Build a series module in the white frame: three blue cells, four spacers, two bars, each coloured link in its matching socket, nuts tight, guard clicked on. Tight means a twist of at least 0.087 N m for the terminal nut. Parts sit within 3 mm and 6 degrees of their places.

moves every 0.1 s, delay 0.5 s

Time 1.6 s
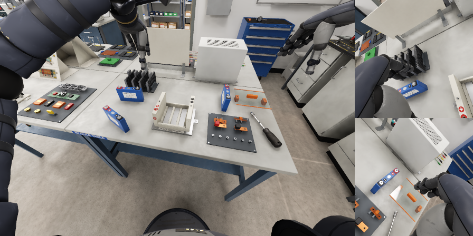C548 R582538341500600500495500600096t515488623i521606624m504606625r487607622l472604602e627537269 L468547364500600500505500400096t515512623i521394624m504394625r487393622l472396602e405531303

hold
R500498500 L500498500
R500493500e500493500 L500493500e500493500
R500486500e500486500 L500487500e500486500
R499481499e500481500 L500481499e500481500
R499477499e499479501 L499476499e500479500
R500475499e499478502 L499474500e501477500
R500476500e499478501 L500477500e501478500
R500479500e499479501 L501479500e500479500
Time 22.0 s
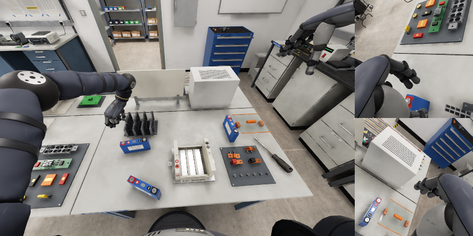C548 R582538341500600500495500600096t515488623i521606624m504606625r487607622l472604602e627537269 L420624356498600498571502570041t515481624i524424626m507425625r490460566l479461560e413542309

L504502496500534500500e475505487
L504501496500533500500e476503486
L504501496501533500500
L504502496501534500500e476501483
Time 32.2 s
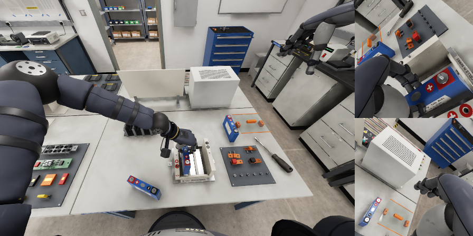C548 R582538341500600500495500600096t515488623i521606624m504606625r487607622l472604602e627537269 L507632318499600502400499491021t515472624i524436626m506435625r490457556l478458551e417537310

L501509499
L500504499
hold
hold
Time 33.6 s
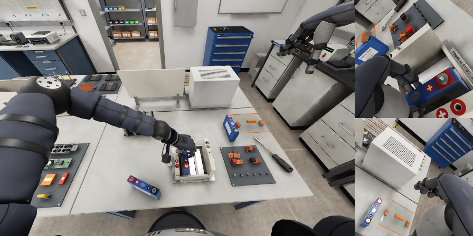C548 R581537341498600500496500600096t515488623i521606624m504606625r487607622l472604602e627537269 L507641318499600502400499491021t515472624i524436625m506436625r490457556l478458551e418547311

R482501499495506517500
R479500500493507519500
R478499499492509521500e500499499
R477498499490510522500
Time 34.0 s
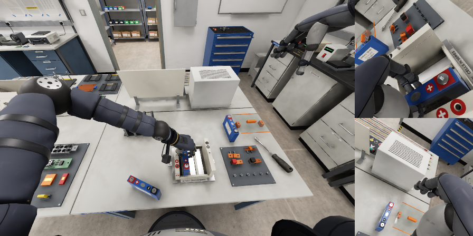C548 R576539341484599497500503600096t515488623i521606624m504606625r487607622l472604602e627538269 L507642318499600502400499491021t515472624i524436625m506436625r490457556l478458551e418548311

R478495498488510524500
R477493499486511526500
R477491500484513527500e501501498
R478489500481514528500e501499497
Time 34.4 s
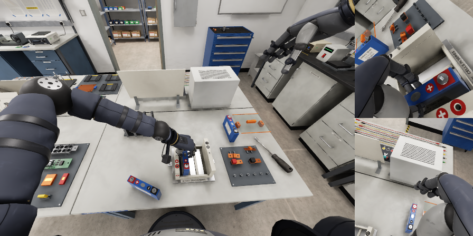C548 R566539341458590491508514599096t515488623i521606624m504606625r487607622l472604602e627538269 L507642318499600502400499491021t515472624i524436625m506436625r490457556l478458551e418548311

R480486501479514529500e501501498
R481484502476514530500e501502499
R484483504473515531500e501503499
R488482507469516532500e501503499
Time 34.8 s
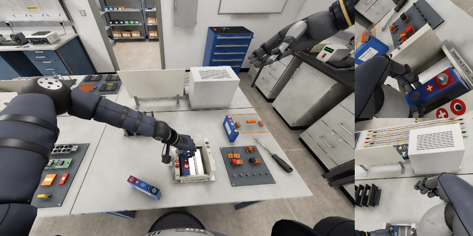C548 R554536340426566486515537592096t515488623i521606624m504606625r487607622l472604602e628539269 L507642318499600502400499491021t515472624i524436625m506436625r490457556l478458551e418548311

R492481510466516533500e501504499
R495481512464515533500e501501498
R499483514462514533500
R503484517459513533500
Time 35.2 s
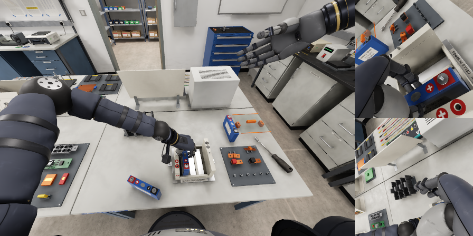C548 R544528341403522489508571570096t515488623i521606624m504606625r487607622l472604602e628539269 L507642318499600502400499491021t515472624i524436625m506436625r490457556l478458551e418548311

R507487519457512534500
R510490521455512535500
R513494523453510535500e501501498
R515499524452509537500e501501498
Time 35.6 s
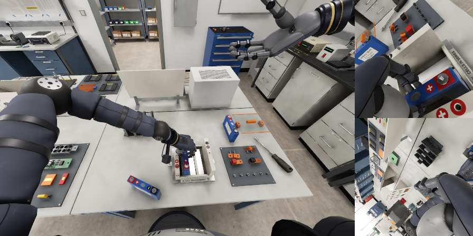C548 R541517347405472515477594526096t515488623i521606624m504606625r487607622l472604602e628540268 L507642318499600502400499491021t515472624i524436625m506436625r490457556l478458551e418548311

R516504527450508540500e501502498
R514517532449509542500
R506534535453512538500
R497551535461515528500
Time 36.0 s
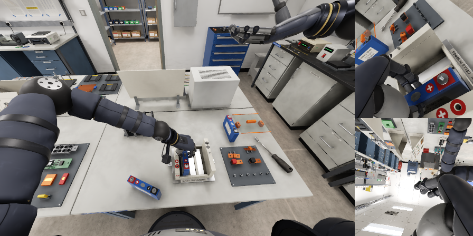C548 R546512358433454558432569476096t515488623i521606624m504606625r487607622l472604602e628542268 L507642318499600502400499491021t515472624i524436625m506436625r490457556l478458551e418548311

R493560533466517519500
R493562530465518516500
R497560529461519519500
R502556526459522523500
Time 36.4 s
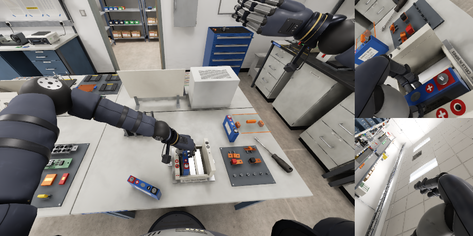C548 R553517373466482592407490464096t515488623i521606624m504606625r487607622l472604602e628542268 L507642319499600502400499491021t515472624i524436625m506436625r490457556l478458551e418547311

R505553522459525525500
R507549516462528525500e484491522
R509546510465531523500e483488521
R510541505468533521500e482489521
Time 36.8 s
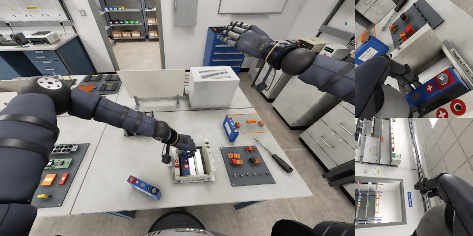C548 R552545387490530595413451506096t515488623i521606624m504606625r487607622l472604602e626546275 L507642318499600502400499491021t515472624i524436625m506436625r490457556l478458551e418547311

R510538499472534519500e482491520
R511534494476535516500e482490518
R512529491479536512500e481488517
R513524488481536509500e481487515 Lt505475491m499512494
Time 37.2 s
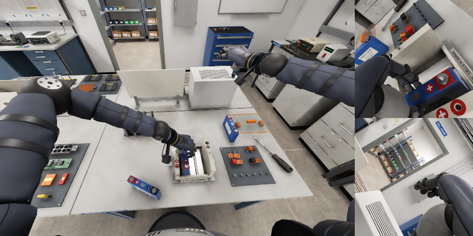C548 R556570395500578563450446568096t515488623i521606624m504606625r487607622l472604602e619542285 L507641318499600502400499491021t515472624i524436625m506436625r490457556l478458551e418547311

R513519485484536507500e482490514
R513514484488535504500e483490512
R513510483490533502500e483489511
R514506483492531501500e485490509
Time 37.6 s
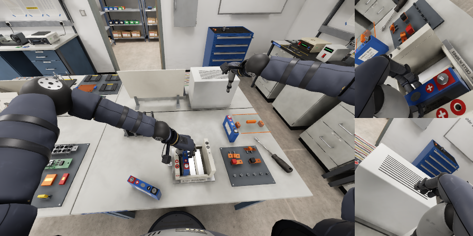C548 R561588393498597526508474596096t515488623i521606624m504606625r487607622l472604602e612538293 L507642318499600502400499491021t515472624i524436625m506436625r490457556l478458551e418548311

R514502484494529499500e487492507
R513500485496527499500e489493506
R512497486498524499500e492493504
R512496487499522498500e493494503
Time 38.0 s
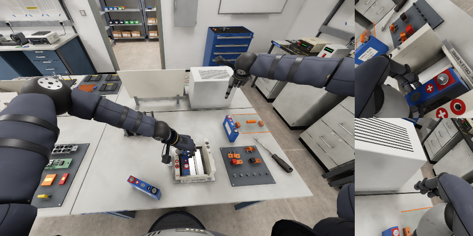C548 R567596385496600505559498581096t515488623i521606624m504606625r487607622l472604602e605534299 L507642318499600502400499491021t515473624i524437625m506436625r490457556l478458551e418548311

R511496488499520498500e494495502
R509496490499517498500
R508496491500514499500
R506497492500512499500
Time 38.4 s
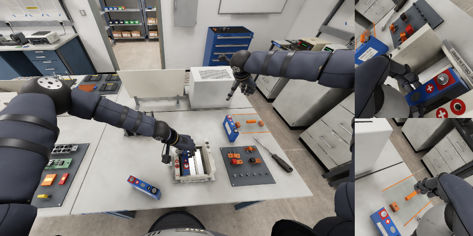C548 R573598378496600499588504548096t515488623i521606624m504606625r487607622l472604602e599530302 L507642318499600502400499491021t515473624i524437625m506436625r490457556l478458551e418548311

R505497493500510499500
R504498495500507499500
R503498497500504499500e498496500
R502499498500502499500
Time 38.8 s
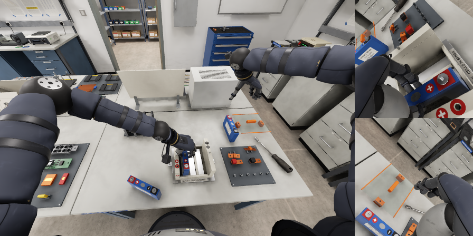C548 R577596373499600499598502521096t515488623i521606624m504606625r487607622l472604602e597528302 L507642318499600502400499491021t515473624i524437625m506436625r490457556l478458551e418547311

hold
R500500499500500500500
hold
hold
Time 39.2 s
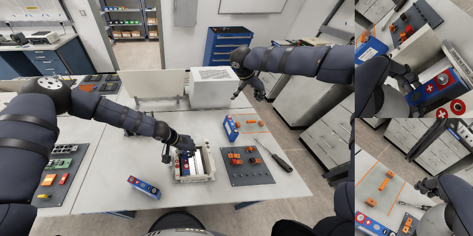C548 R580595370500600500600500507096t515488623i521606624m504606625r487607622l472604602e597528303 L507642318499600502400499491021t515473624i524437625m506436625r490457556l478458551e418547311

hold
Ri501500500r500495501
Rm501500500r500472499l501485506
Ri502500500m502500500r501440477l505454502
Rr502442452l507437477
Rr505468448l506454454
Rr502494469l504483459
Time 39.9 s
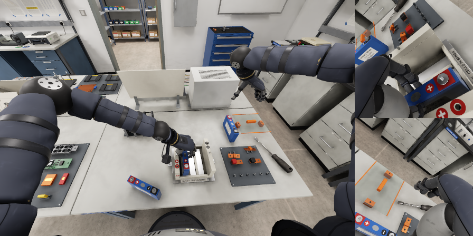C548 R580595370500600500600500506096t515488623i521606624m504606625r487607622l472604602e597527302 L507642318499600502400499491021t515473624i524437625m506436625r490457556l478458551e418548311

Rr500500489l501500481
Rl500502495
R500503500t500506501i500490501m500493500r500500499l500501497 L500501500t502484496i498508498m500507498
R500513500t500512501i500485501m500488500 L500500500t500497500i500501500m500501500
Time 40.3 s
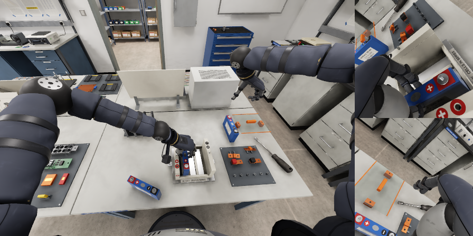C548 R580595370500600500600500506096t515488623i523606624m506606625r490541586l477545593e597527302 L507642318499600502400499491021t515473624i524437625m506436625r490457556l478458551e418548311

R500524500t500513501i501487500m500488500 L500499500t500501500i500499500m500499500
R499536500500500499500t500513500i501489500m500488500 Lt500502500i500497500m500497500
R499544499t500512500i500488500m500488500 L500497500
R499548499t500513500i500487500m500488500 L499491500
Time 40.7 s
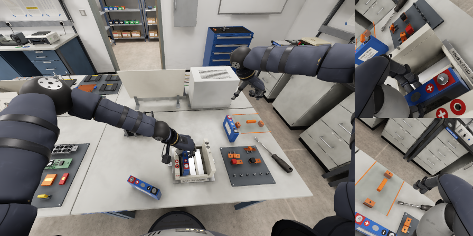C548 R580595370500600500600500506096t515488623i523605624m506606625r490540567l478539562e597527302 L507642318499600502400499491021t515473624i524437625m506436625r490457556l478458551e418548311

R499548499500500499500t500512500i500495500m500488500 L497484500m500500499
R500546499t500504500i500495500m500495500 L494478499500499500500m500501500
R500539500501500499500t500503500m500495500 L484475498500496501500t501499500i500499500m500501500r500501502l500501501e483479492
R499529500t500500499i500499500m500499500 L466476497500492500500m500499501r500502506l501502505e466480484
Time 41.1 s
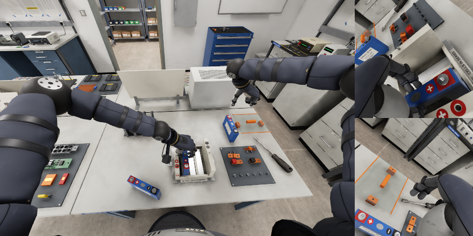C548 R579607370501600500600499506069t515504624i524587625m506590625r490540566l478539560e596532305 L507642318499600502400499491026t514475625i524434626m506434625r490457556l478458551e418548311

R499518499t501513498i499494499m500493498r500500498l501500498 L450479495500489500500r500501504l500501504
R498507499t500501500i500499500m500499500r499500500l501500500 L441484494499487500500t500499500r500502506l500500504
Rt500511499i500494499m500494499r500500499l500500499 L438486494499486499500r500501505l500501504e435506456
Rt499496501i501503500m501502501r500500501l500500501 L438487494499486500500r500502503l501501504e435516447
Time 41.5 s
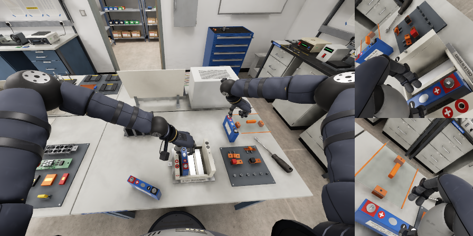C548 R579628370502600499600498506047t515516624i524577625m506578625r490540566l478539560e593543308 L504634318499600502401499490027t514476624i524433626m506433625r490457556l478458551e416543310

L439488494499486500500r500500502e443515441
Ri500504501m500503501 L440488495500486500500e450513435
L439488495500486501500l500500501e459512432
L438488495499486501500r500500501e468516430
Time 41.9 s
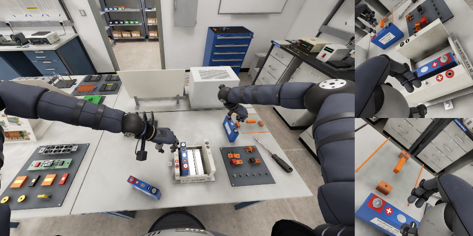C548 R579635370503600500600497506037t516522624i523573625m506574625r490540565l479539559e592549310 L482625317499600502404499472027t515475625i524432626m506432625r490459563l478460556e396536299

L438487495499486500500
L438488495499486500500
L438487496499486500500
L439487496499486500500
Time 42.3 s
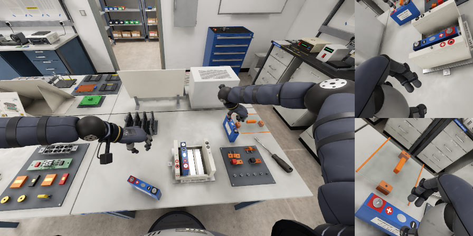C548 R579635370503600500600497506041t515519624i524576625m506575625r490540566l479539560e592548310 L455620314499600502412500452027t515474625i524432626m506432625r490460565l479461559e369543273

L439487496500486500500
L440488496500486501500
L447489496499488501500e505512468
L460492497499491500500e504509480
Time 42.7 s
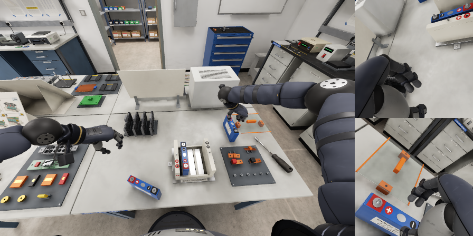C548 R579635370503600500600497506041t515519624i524576626m506575626r490540566l479539560e592548310 L428614312500600501425500434027t515474625i524432626m506432625r490460566l478461560e358550242

L474495499500494500500e503506489
L488498500
hold
hold
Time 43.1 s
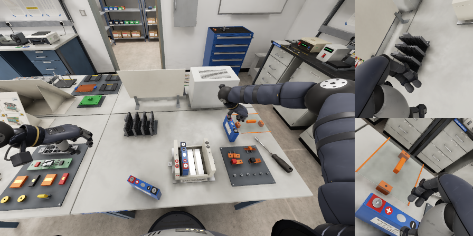C548 R579635370503600500600497506041t515519624i524576626m506575626r490540566l479539560e592548310 L402608310500600501440501420027t515474625i524432626m506432625r490460566l478461560e359556219

hold
R501507499
R501515499
R501518499e500516500 Le500500500
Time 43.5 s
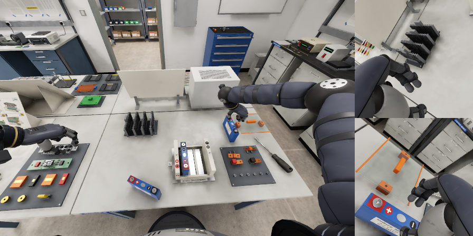C548 R579635370503600500600497506041t515519624i524576626m506575626r490540566l479539560e592548310 L392607310500600501446501416027t515474625i524432626m506432625r490460566l478461560e360559213

R501518500e501519499
R502515500500501500500e500514499
R500511499
hold
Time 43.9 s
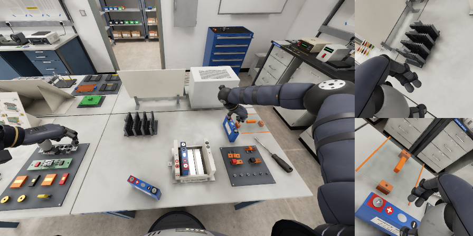C548 R580637370503600500600497506041t515519624i524576626m506575626r490540566l479539560e592549310 L393607310500600501446501416027t515474624i524432626m506432625r490460566l478461560e360559213

R500501500
hold
hold
Rt500505500i500495500m500495500
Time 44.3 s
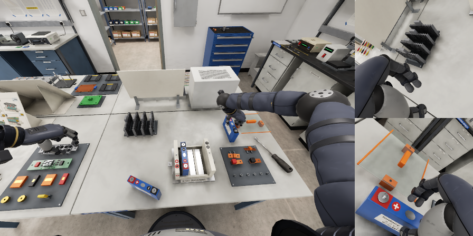C548 R580644370503600500600497505041t515519624i524576626m506575626r490540566l479539560e591556310 L392607310500600501446500416027t515474625i524432626m506432625r490460566l478461560e360559213

Rt500506500i500494500
Ri500494500m500494500
Rt500504500i500494500m500494500
Rt500504500i500494500m500494500
Rt500504500i500494500m500494500
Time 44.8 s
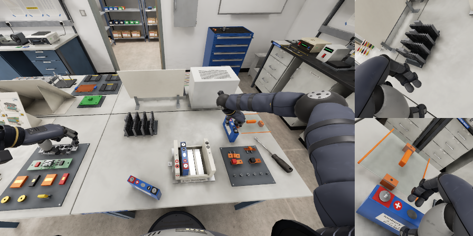C548 R580645370503600500600497505041t515519624i524575626m506575626r490540566l479539560e591557310 L393607310500600501446500416027t515474625i524432626m506432625r490460566l478461560e360559213

Rt500499500i500494500m500499500
Rt501509498i499495498m500496498r500500499l500500499
Rt502519495i499492497m500492496r500500497l500500497
Rt503527491i498488496m500488495
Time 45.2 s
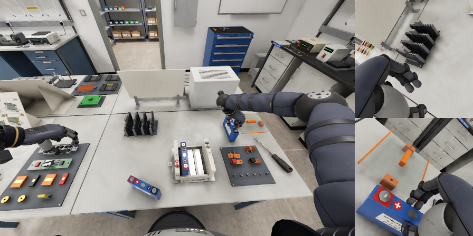C548 R580645370503600500600497505027t515525624i524567626m506567626r490540566l479539560e591557310 L393607310500600501446500416027t515474624i524432626m506432625r490460566l478461560e360559213

R499499499500499500500i498488496r500500497l501501497
R498492498500497500500t503526491i498486496m499487495r500500497l501501498
R496483496500493500500r500500497l501501498
R491476492501485500500r500500497l500500498
R486471486501477500500
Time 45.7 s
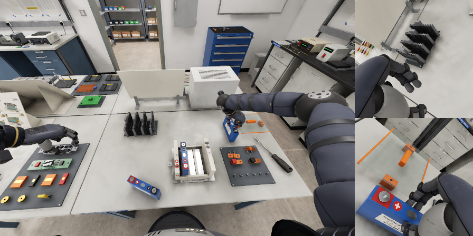C548 R580645370503600500600497505023t515527624i524564625m506564625r490540565l479539559e591557310 L392607310500600501446500416027t515474625i524432626m506432625r490460566l478461560e360559213

R482472482500471500500t502526491r500501497l500500498
R481476481500469500500
R481479482500469500500l500501498
R482479483500469500500r499501499e524493479
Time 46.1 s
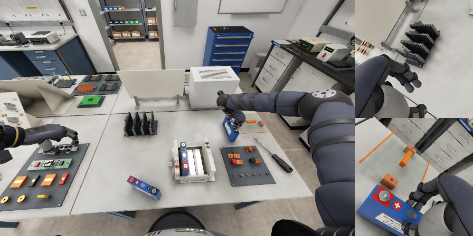C548 R579642368503600500599497511021t515528624i524564626m506564625r490540561l479540555e593555308 L392607309500600501446500416027t515474624i524432626m506432625r490460566l478461560e360559213

R482479482500468500500e523494478
R481479481500468501500e520491478
R481479481500469501500r500501499l500501499e520490477
R481480481500469500500e519498477
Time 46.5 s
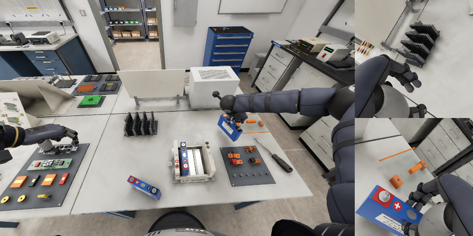C548 R572632362502600502587497550021t515527624i524564626m506564626r490541558l479541553e603547302 L392607310500600501446500416027t515474625i524432626m506432625r490460566l478461560e360559213

R481482482500469500500e521503475
R482484482500468501500e517501476
R482485482500468501500
R482487483500470500500
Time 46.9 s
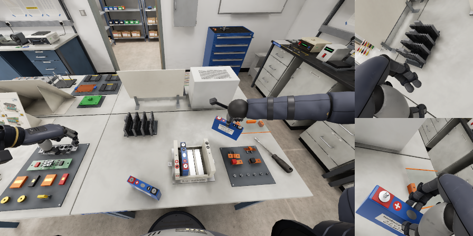C548 R564624354502600503553497585021t515527624i524564626m506564626r490541557l478541552e612543293 L392607310500600501446500416027t515474624i524432626m506432625r490460566l478461560e360559213

R484491484500473500500
R486493487500477501500
R489495490500482501500
R491496491500484500500e502504495
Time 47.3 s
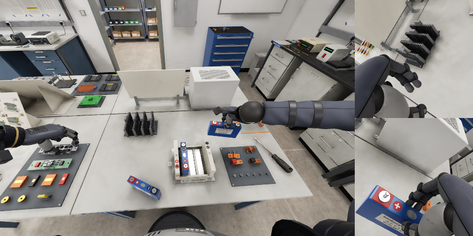C548 R555617347500600503508497600021t515527624i524564626m506564626r490542556l478542551e621543283 L392607310500600501446500416027t515474624i524432626m506432625r490460566l478461560e360559213

R489496488500480500500
R486495486500476500500
R486494487500478500500
R488496489500482500500
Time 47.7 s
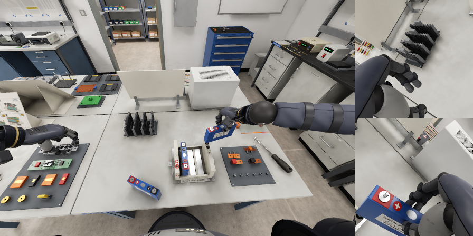C548 R548614340499600503467497594021t515527624i524564626m506564626r490542556l478542551e624542277 L393607310500600501446500416027t515474625i524432626m506432625r490460566l478461560e360559213

R490497490500483500500
R490497490500483500500e498502503
R490497491500484501500
R491498491499485500500
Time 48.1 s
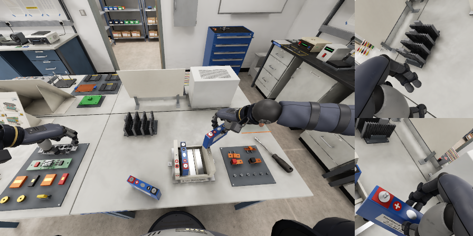C548 R543612335498600503440497580021t515527624i524564626m506564626r490542556l478542551e625542275 L392606310500600501446500416027t515474625i524432626m506432625r490460566l478461560e360559213

R491498490500484500500
R489497489500482500500
R490497490500484500500
R492497492500486500500
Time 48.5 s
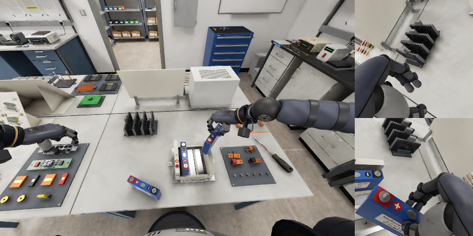C548 R538612331498600502421497561021t515527624i524564626m506564626r490542556l478542551e625542276 L393606310500600501446500416027t515474624i524432626m506432625r490460566l478461560e360559213

R493498492500487500500
R493499492500487500500
R492500492500487500500
R491503492500486500500
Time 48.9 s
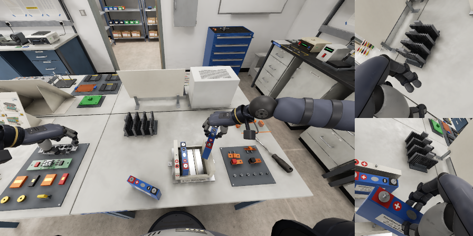C548 R534612327497600501408497539021t515527624i524564626m506564626r490542556l478542551e623542278 L392606310500600501446500416027t515474625i524432626m506432625r490460566l478461560e360559213

R491510492500486500500e492504512
R491518492500487500500e490507514
R495523494500491500500e492509511
R498522497500496500500e495510507
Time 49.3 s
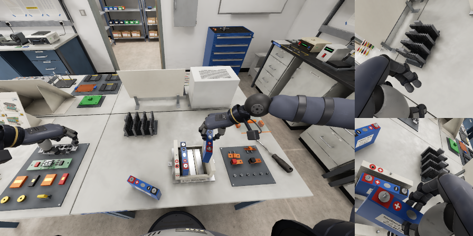C548 R531612323497600501402497519021t515527624i524564626m506564626r490542556l478542551e622543281 L392606310500600501446500416027t515474625i524432626m506432625r490460566l478461560e360559213

R500512498e498505503
R500502499e499500501
hold
hold
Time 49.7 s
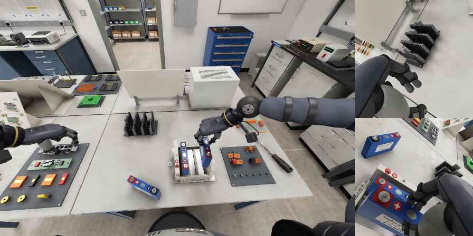C548 R527618320497600500400497498021t515527624i524564626m506564626r490542556l478542551e618546287 L393607310500600501446500416027t515474625i524432626m506432625r490460566l478461560e360559213

hold
R500497499
R499502499500500499500
R496510499500500497500
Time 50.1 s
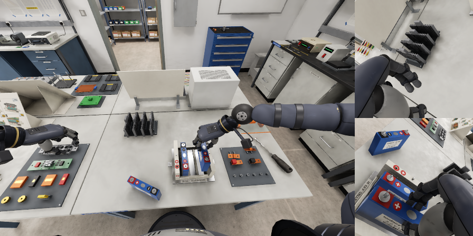C548 R526625319497600500400497494021t515527624i524564626m506564626r490542556l478542551e616549289 L392607310500600501446500416027t515474625i524432626m506432625r490460566l478461560e360559213

R495516500500500497500
R496518500
R498516500
R500513499
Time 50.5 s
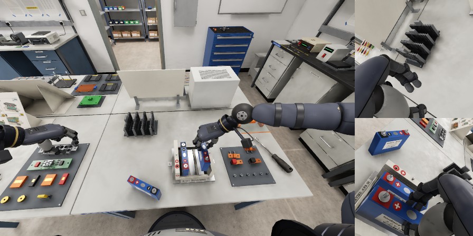C548 R526625319497600500400497495021t515527624i524564626m506564626r490542556l478542551e617549289 L393607310500600501446500416027t515474625i524432626m506432625r490460566l478461560e360559213

R501510499
R500510499e496501504
R500510499e496500504
R499509499e498503502
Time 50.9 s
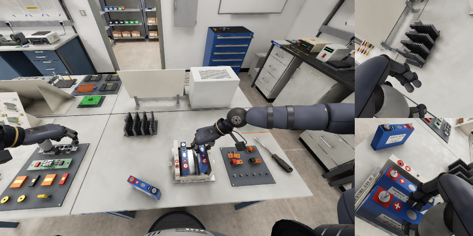C548 R525632320500600499400500495021t515527624i524564626m506564626r490542556l478542551e614551293 L393607310500600501446500416027t515474625i524432626m506432625r490460566l478461560e360559213

R499506499
R500501500
hold
hold
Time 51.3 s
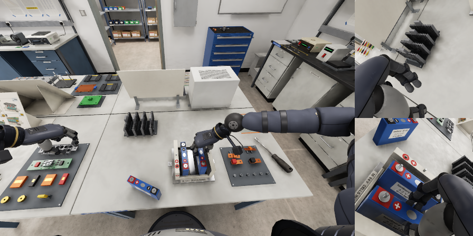C548 R525639320500600500400500495021t515527624i524564626m506564626r490542556l478542551e612554294 L392607310500600501446500416027t515474624i524432626m506432625r490460566l478461560e360559213

hold
R500500499t501514497i499493498m500494498
R500499499t499500500i500499500m500499500
Rt500499500i500502500m500501500
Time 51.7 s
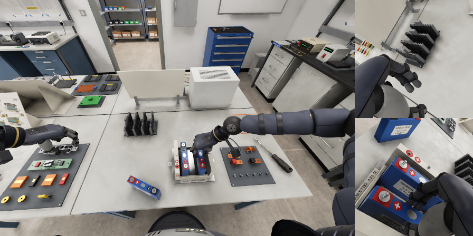C548 R525642320500600500400500495021t515527624i524564626m506564626r490542556l478542551e611555295 L392607310500600501446500416027t515474625i524432626m506432625r490460566l478461560e360559213

R500498499t500498500i500503500m500503500
R500493500t500498500i500504500m500504500
R500487500
R500483500t501500499
R500480499t501501500i500501500r500499502l500499501
R500475499t500502500r500499504l500499502
